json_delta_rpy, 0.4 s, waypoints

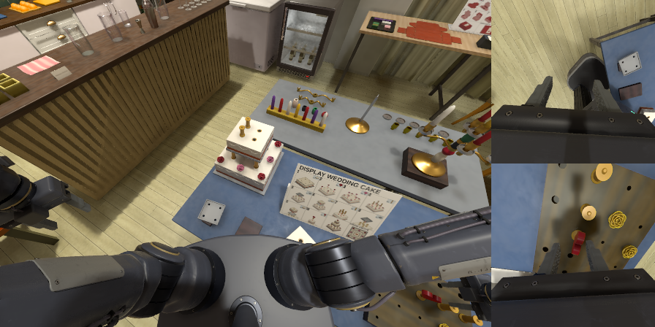R -6 -670 107, 0 0 -100, -99 16 0, 41. L 196 440 379, 0 0 -100, 57 -82 0, 66. Base. Head -1 56. Camera 41 -3 827, 56 -1 -83, -3 -100 0

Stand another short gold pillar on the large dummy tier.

{"right": {"position": {"x": -40.0, "y": -38.0, "z": -21.4}, "rotation": {"roll": -0.1, "pitch": 0.5, "yaw": -2.3}}, "left": {"position": {"x": -0.2, "y": -0.3, "z": 0.1}}, "base": {"forward": -0.1, "left": 0.0, "turn_left": 0.0}}
